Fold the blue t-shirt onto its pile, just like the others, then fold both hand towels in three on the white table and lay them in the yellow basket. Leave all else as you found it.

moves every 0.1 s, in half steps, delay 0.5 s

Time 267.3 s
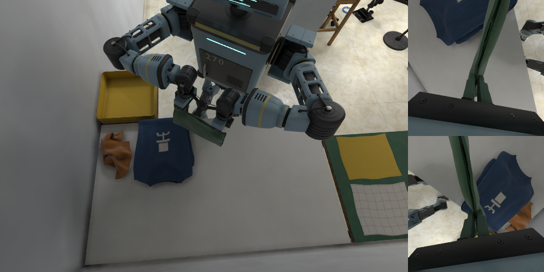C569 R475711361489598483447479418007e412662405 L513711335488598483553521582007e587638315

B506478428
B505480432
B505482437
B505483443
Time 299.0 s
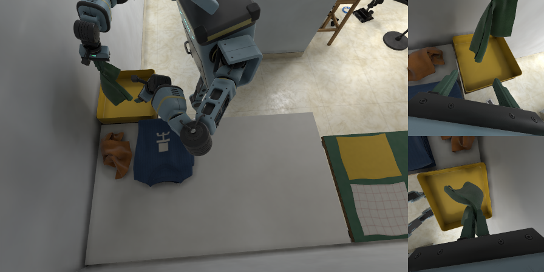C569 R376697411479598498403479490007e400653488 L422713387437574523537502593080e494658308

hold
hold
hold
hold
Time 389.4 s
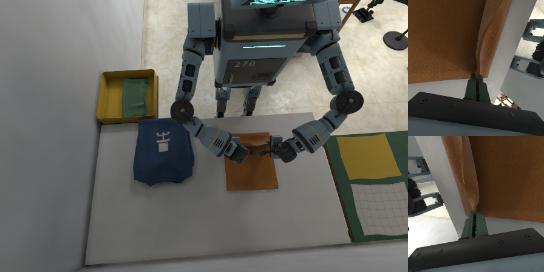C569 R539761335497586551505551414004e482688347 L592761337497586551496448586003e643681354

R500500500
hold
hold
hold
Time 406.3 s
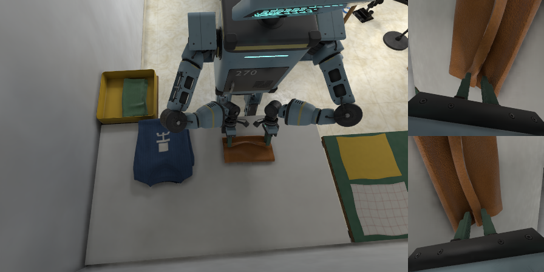C569 R537767337502582442505442419024e468695342 L591767339504582443496557582023e651684345

R502496518510500499500 L500498518510502501500
R501494526516500500500 L499494528516500502500
R500492534522500499500e492486497 L498492534520500502500
R500486536524500499500 L498486536524500501500
R500484536526498501500 L498484534526500501500
R499480524526498501500 L499480526526500501500
R499474512524500501500 L501476512524500501500
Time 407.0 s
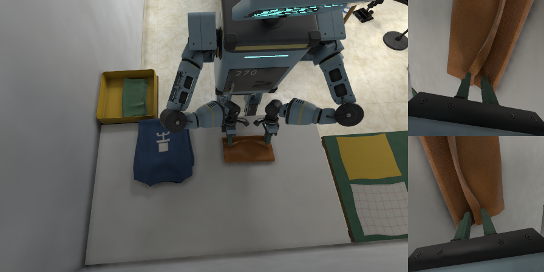C569 R537766340502584446504446416024e468695342 L591766342503585447496553585023e651683345

R500472502524502503500 L500470502524500501500
R500470500522500503500 L500468500522500501500
R500472498518500500500 L500472498518500500500
R500478498512500499500 L500480498512500501500e506472499
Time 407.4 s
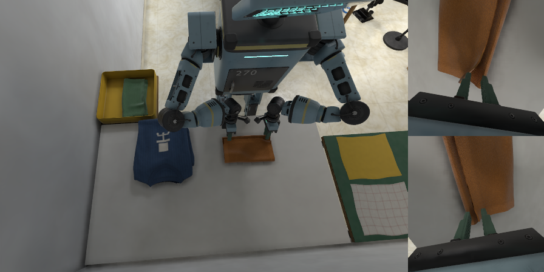C569 R537763347503593463505463407024e466692342 L590763349502593463496537593023e654680345

R500488498506500501500 L500488498506500501500
R500496498
hold
hold
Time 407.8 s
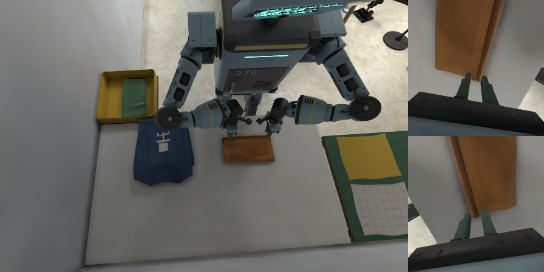C569 R537756348502598480505480402024e463684340 L590756350501598480496520598023e658671345

hold
hold
hold
hold
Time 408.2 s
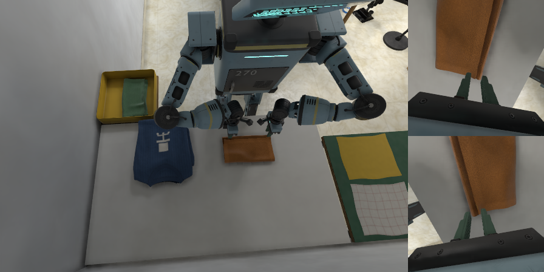C569 R537755347501599483505483402024e463683340 L590755350501598483496517598023e658669344

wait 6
R502506498502500500527 L498506498502500500524
R504512499504500500500 L496510498504500500500
R506518497504500500500 L494516497504498500500
R509520495504500500500 L495520495504498500500
R509522495506500501500 L495524495506500501500
R509524495506500501500 L493524495506500501500
R510524497506500499500 L492524497506500501500
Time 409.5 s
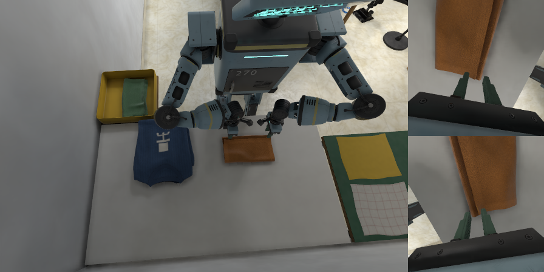C569 R537756347501599484505484401038e463684340 L590756350501599484496516599046e658669344

R508522497506500499500e510504497 L494522497506500499500
R507518495504500500500 L494518497
R504512497 L496512498504500500500
R502508500502500500500 L498506498
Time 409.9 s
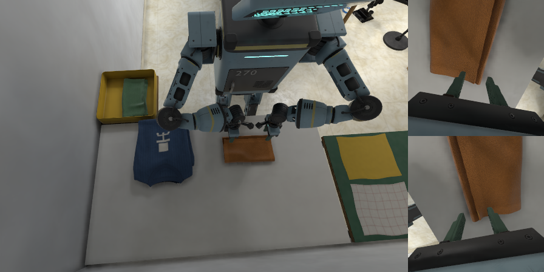C569 R539760346500599487505487401051e465685340 L589760349500599487495513599047e657671344

R502502500 L500502498
hold
hold
R500510500 L500510500
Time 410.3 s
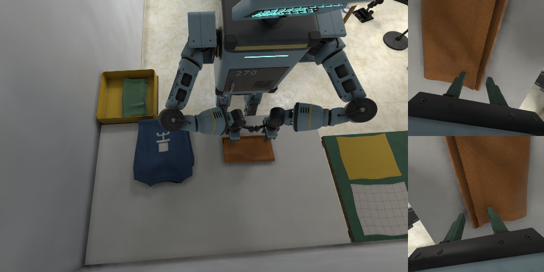C569 R540764345500600491505491401051e467687339 L588764348501600491495509599047e655674344

R500518502 L500518500498500500500
R500524502 L500524502
R500522502 L500522502
L500514500
hold
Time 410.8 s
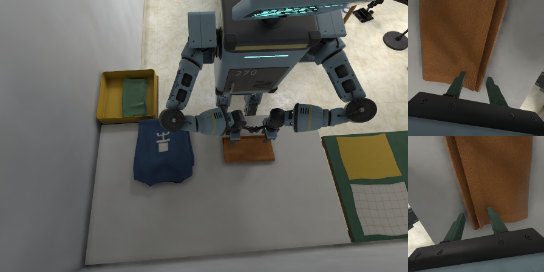C569 R541765345501600492505492400051e468688339 L588765348500600492495508600047e655675344

R500500500
hold
hold
R500502500 L500502500
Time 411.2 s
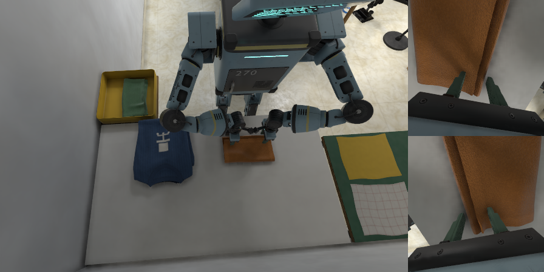C569 R541769346501600492505492400051e468690340 L588769348501600491495509599047e654678344

R500504500 L500504500
R500506500 L500506500
hold
L500504500
R500504500
L500504500
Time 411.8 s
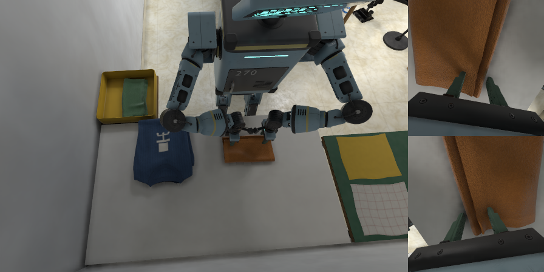C569 R541770346501600492505492400051e468690340 L588770348501600491495509599047e654678344

hold
R500504500 L500504500
R500504500500500500500
L500504500
hold
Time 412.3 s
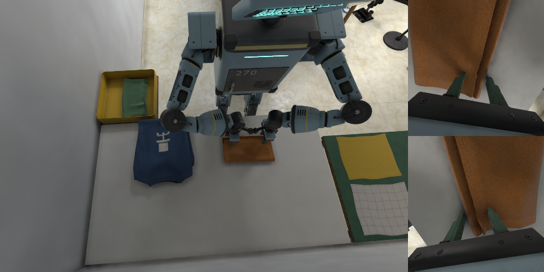C569 R541771346501600491505491400051e468691340 L588771348501600491495509599047e654679344

hold
R500504498500500500487 L500504498500500500488
R500504496 L500504496
R499502496 L500504496
L500504498
R500504498
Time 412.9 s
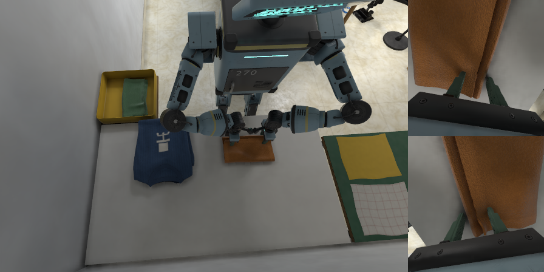C569 R541771346501600491505491401051e468691340 L588771348501600491495509599047e654679345

hold
hold
hold
hold
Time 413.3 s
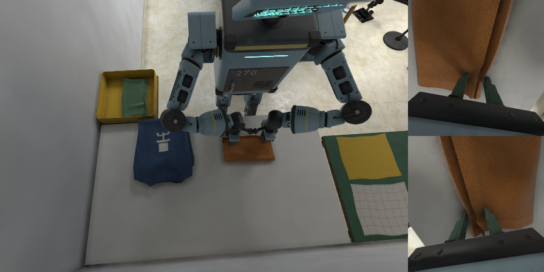C569 R541771345501600491505491401038e468691340 L588771347501600490495510599036e654679344

R498504498502500500490 L500504498502500500490
R499504494502500500490 L501504494502500500490
R499504494500500500494 L501506494502500500496
hold
R500504500500500500497 L502506498500500500497
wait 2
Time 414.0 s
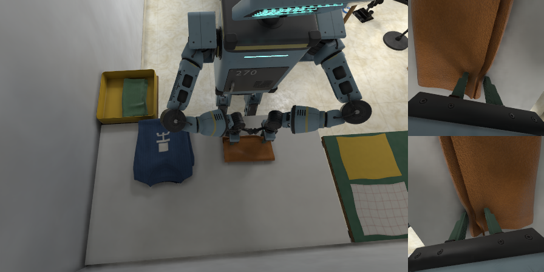C569 R541771345501600491505491401032e468691340 L587771347501600490495510599028e654679344

hold
hold
R498506498502500500490 L502506498502498500490
R499506494 L503506494
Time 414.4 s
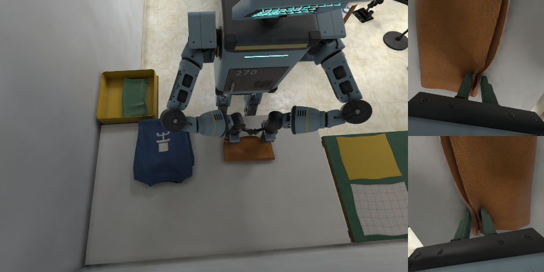C569 R541771344501600490505490401024e468690340 L587771346500600490495510599022e654679344

L502506496
R499504496500500500497 L502506496500500498500
hold
hold
L502506498
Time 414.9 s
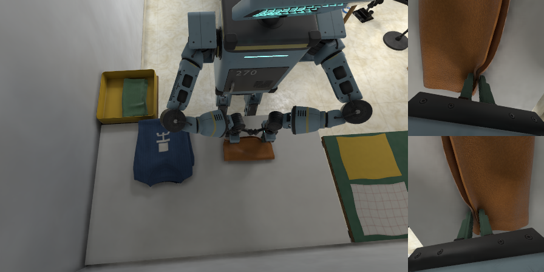C569 R541771344501600491505491401015e468690340 L587771346500600491494509599014e654679345

R499506496500500502493 L502506498500500500493
R499506494500500502493 L503506494500500500493
R499506492 L503506494502500498495
L503506494500500498495
hold
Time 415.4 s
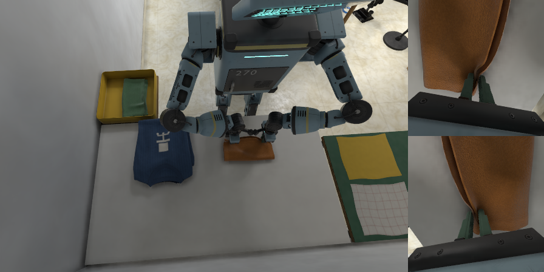C569 R541771344501600491505491401014e468690340 L587771346500600491495509599013e654679344

R499504496
hold
hold
hold
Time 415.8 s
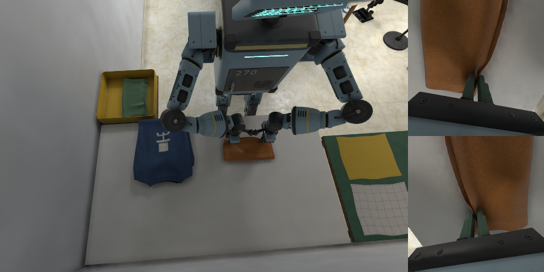C569 R541771343501600491505491401008e469690340 L587770345500600491495509599008e654678344

R497494492 L503494492
R497480488 L503480488
R498464482498500500500 L504464482498500500500
R501452478496500500500 L502452480496500500500
R503446478496502501500 L501446478
R501446476496502501500 L501446476496502498500
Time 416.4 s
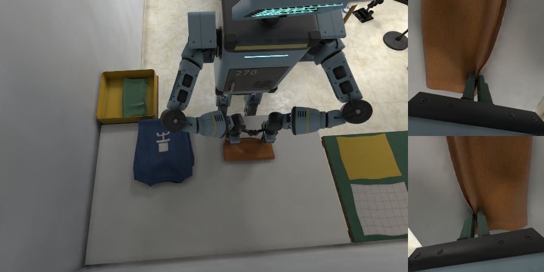C569 R541770343501600491505491401008e469690340 L587770345500600490495510599008e654678344

R501448472496502500500 L502448470496502500500e504456499
R502448470496502500500 L502448470496504500500
R502448470496502500500 L502448468496504500500
R501450472496502500500 L502450470496504500500
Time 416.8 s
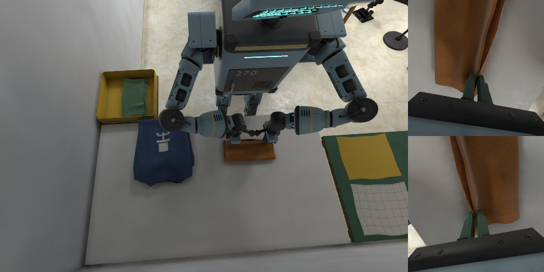C569 R541762339501599489505489401008e467684338 L588762341500599489494511599008e656672344

R501450478496502500500 L501450472496502500500
R500448484496504501500e501464492 L501448474496502500500
R499446490496504501500 L501446478496504500500
R500446496496504500500 L500446484496506500500
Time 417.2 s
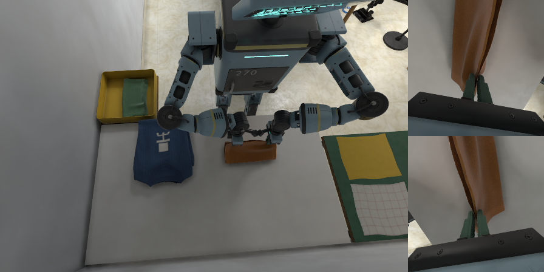C569 R541751334501599486504486401008e466679337 L588751336501599486496514599008e657664344

R498446500498506500500 L498444486496508500500
R496444500498508500500 L498444486e501462506
R494444499498506502500 L496444485498506500500e501460506
R494442497498506502500 L494444487498508500500
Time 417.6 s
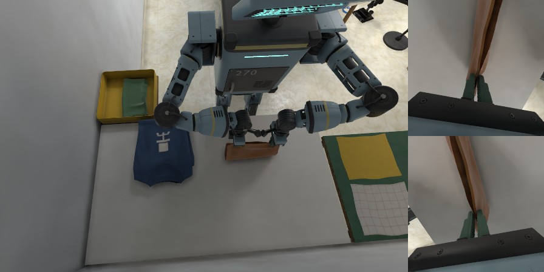C569 R541740329500599484501484401008e466672336 L588740330500599484498516599008e659657344

R494442497498506500500 L493442491498508500500
R494442499498506500500 L495442493496506500500
R494454499498506500500 L494454497
R496466500 L496466498498504500500
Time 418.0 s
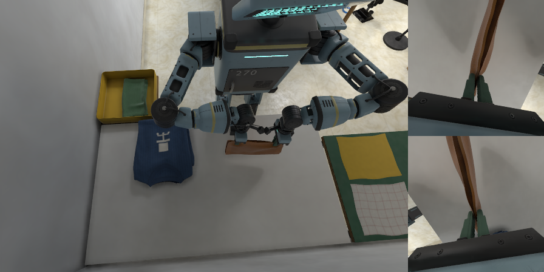C569 R541728328500598482497482402008e465665336 L588728327500598482502518598008e661650346

R498484500 L496482498
hold
hold
hold
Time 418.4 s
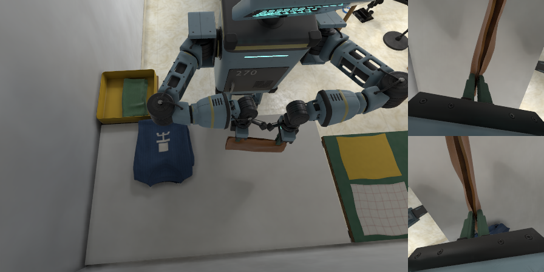C569 R540714328499598480493480402008e463657336 L587714324499598480507520598008e661641348

hold
hold
hold
hold
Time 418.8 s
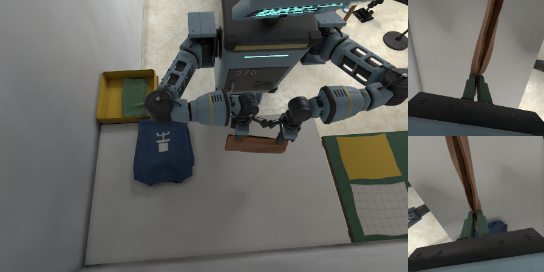C569 R539711328499598480492480402008e463656336 L586711324498598479508521598008e661640348

hold
hold
hold
hold
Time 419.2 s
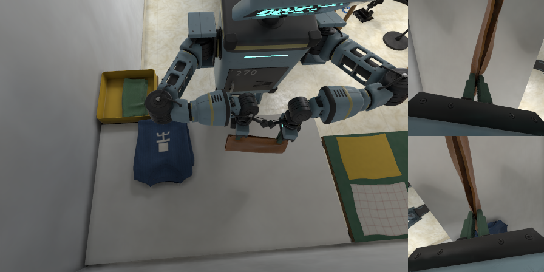C569 R539711328498598480492480402008e463656336 L586711324498598479508521598008e661640348

hold
hold
hold
hold
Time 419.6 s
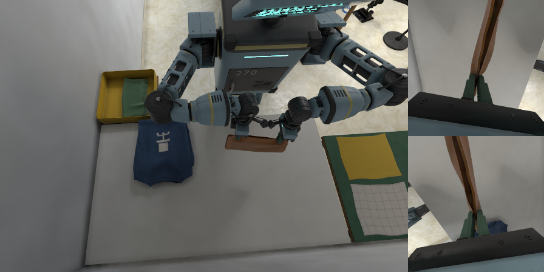C569 R539711328498598480492480402008e463656336 L586711324498598479508521598008e661640348

hold
hold
hold
hold
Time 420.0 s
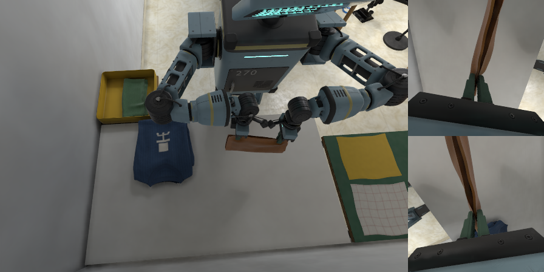C569 R539711328498598480492480402008e463656336 L586711324498598479508521598008e661640348

hold
B498497493
B494492479
R496498502498502500500 L498500502 B490486462
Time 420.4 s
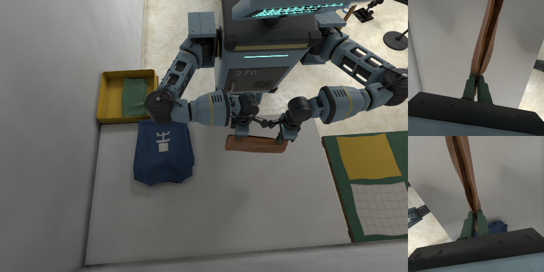C569 R539711328498598480492480402008e463656336 L586711324498598479508521598008e661640348

B487481448
B484478438
L498500502500502498500 B482476432
B481475430
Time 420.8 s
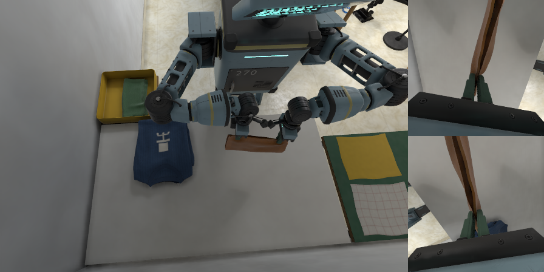C569 R539711328498598480491480402008e462656337 L585711324498598480508521598008e660640347

B482476433
L500498500 B484479440
B487483451
B491487464
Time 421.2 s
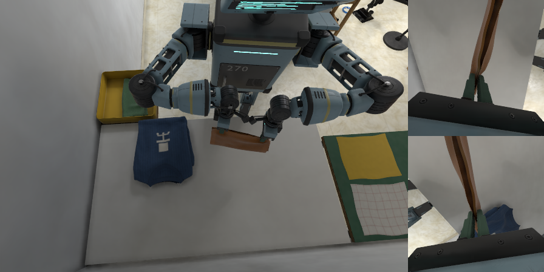C569 R514711339495598480474479406008e438656365 L560711327495598480525521595008e634640336

B496493481
B499498492
B502498491
B504495480
